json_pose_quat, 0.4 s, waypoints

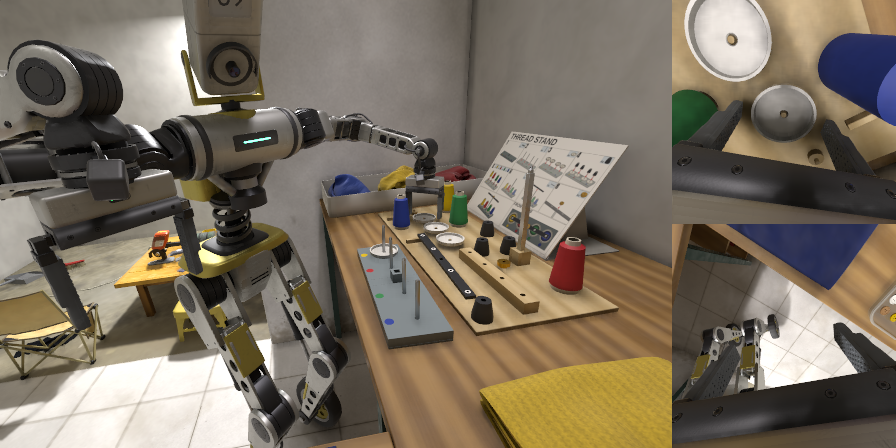R 310 -347 1037, 0 0 -100, 0 -100 0, 110. L 280 497 845, 0 0 -100, -100 -1 0, 93. Base. Camera 681 -445 1208, -60 72 -35, 79 61 -9
{"right": {"position": [0.310, -0.347, 1.037], "rotation": [0.000, 1.000, 0.000, 0.000], "gripper": 0.110}, "left": {"position": [0.280, 0.497, 0.845], "rotation": [0.003, 0.712, -0.703, -0.001], "gripper": 0.093}, "base": [0.000, 0.000, 0.000]}

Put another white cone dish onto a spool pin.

{"left": {"position": [0.280, 0.497, 0.834], "rotation": [0.002, 0.712, -0.702, -0.001]}}
